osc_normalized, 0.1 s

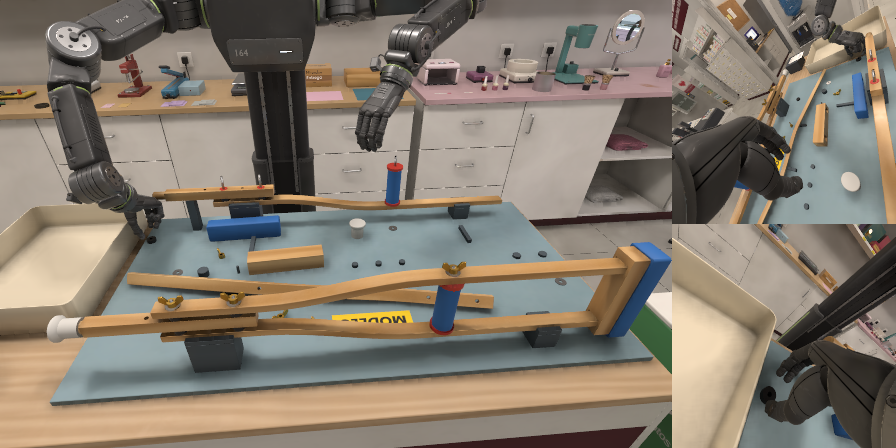R 433 -298 47, 0 0 -100, -97 26 0, 32, tips 13 17 104, 20 61 106, 5 62 105, -9 34 56, -18 33 50. L 476 233 264, 0 -1 -100, -71 70 0, 31, tips 13 -17 105, 18 -61 105, 4 -61 106, -10 -61 103, -23 -63 92. Base. Camera 1206 109 551, -83 5 -55, 7 100 -1

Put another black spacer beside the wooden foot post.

[0.000, 0.000, 0.000, 0.000, 0.000, 0.000, 0.19, 0.000, 0.000, 0.000, 0.000, 0.000, 0.000, 0.000, 0.000, 0.000, 0.000, 0.000, 0.000, 0.000, 0.000, 0.000, 0.000, 0.000, 0.000, 0.000, 0.000, 0.000, 0.22, 0.000, 0.000, 0.000, 0.000, 0.000, 0.000, 0.000, 0.000, 0.000, 0.000, 0.000, 0.000, 0.000, 0.000, 0.000, 0.000, 0.000, 0.000]
